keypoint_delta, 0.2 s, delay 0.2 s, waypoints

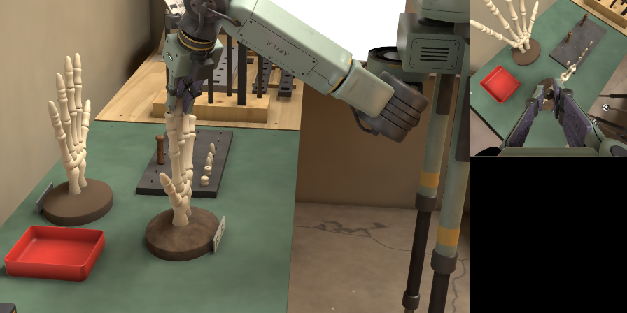R -98 401 1163, -25 86 44, 84 -3 55, 15. Base. Camera 1491, 0 40 92, 100 -1 0

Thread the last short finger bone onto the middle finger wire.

R500499499494502496508501505 B500500500
